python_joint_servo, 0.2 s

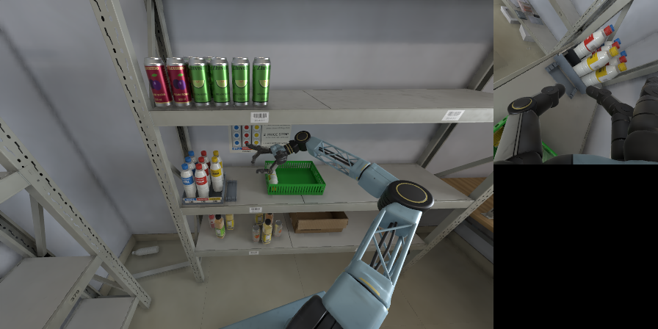R joints 69 79 93 89 -22 67 -30, 754 -82 1122, 12 87 -48, 71 26 65, 38, tips 0 -31 176, 30 122 159, 0 29 178, -30 122 159. Torso joints 481. Base. Head -15 34. Camera 26 179 1651, 80 -22 -56, -27 -96 0
arm.servo_j([1.208, 1.371, 1.623, 1.552, -0.382, 1.170, -0.532])
arm.gripper.move(0.038)
arm.move_thumb(0.000, -0.031, 0.176)
arm.move_index(0.030, 0.122, 0.159)
arm.move_middle(0.000, 0.029, 0.178)
arm.move_ring(-0.030, 0.122, 0.159)
torso.move(0.481)
base.move(0.000, 0.000, 0.000)
head.move(-0.270, 0.595)

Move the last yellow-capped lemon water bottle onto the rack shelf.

arm.servo_j([1.208, 1.362, 1.622, 1.511, -0.440, 1.271, -0.658])
arm.move_index(0.030, 0.125, 0.156)
arm.move_ring(-0.030, 0.126, 0.156)
